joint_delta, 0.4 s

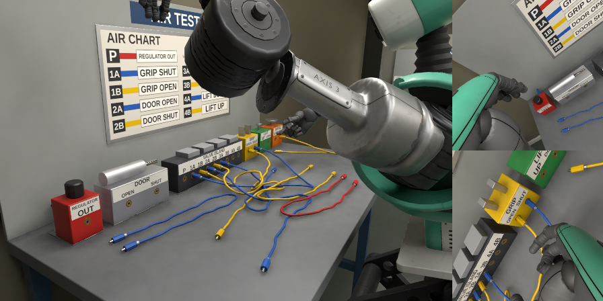R joints 67 98 -62 108 -68 36 -90, 543 -376 156, 47 83 -30, 53 -54 -65, 41, tips 15 9 117, 15 85 118, 7 43 74, -10 40 66, -21 39 60. L joints 133 46 -61 85 84 -115 37, 470 239 488, 0 0 -100, -100 0 0, 96, tips 15 12 123, 21 -106 124, 4 -106 125, -13 -107 122, -28 -104 102. Torso joints 197. Base. Camera 37 737 404, 54 -80 -27, -83 -56 0

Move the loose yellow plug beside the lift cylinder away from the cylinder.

R614508415496256629499501t500500500i500500500m500500500l500499500 L501500500500500499500500 B500500500
